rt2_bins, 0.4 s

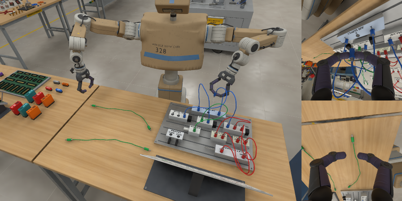R 374 -486 147, 1 0 -100, -96 29 -1, 26, tips 0 -21 130, 0 21 131. L 323 280 156, 31 -42 -85, 62 77 -15, 7, tips 0 13 130, 0 -11 130. Base. Camera 1178 94 871, -72 -16 -68, -18 98 -4

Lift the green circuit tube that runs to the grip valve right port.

0 128 128 128 128 128 128 203 128 128 128 128 128 128 148 124 77 152 117 109 255 128 128 128 128 128 128 128 128 128
